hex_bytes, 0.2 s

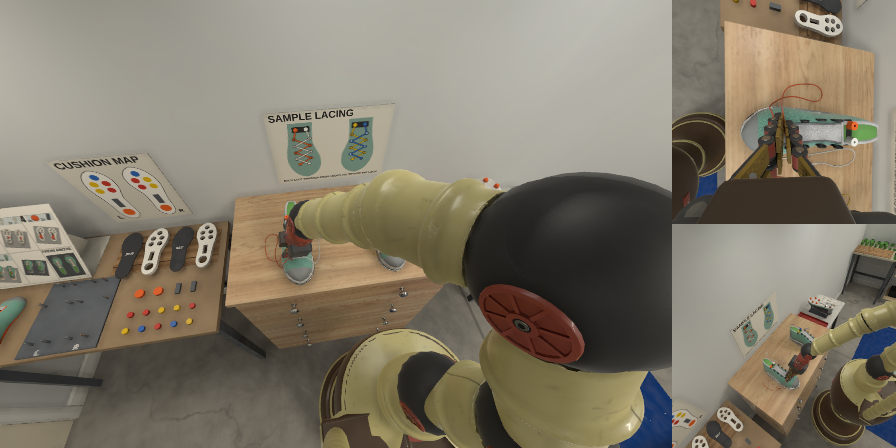R -138 670 373, -30 92 24, -19 -31 93, 2. Camera 1730, 1 82 58, 100 -1 0

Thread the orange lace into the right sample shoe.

7C78057FD800800800FF4
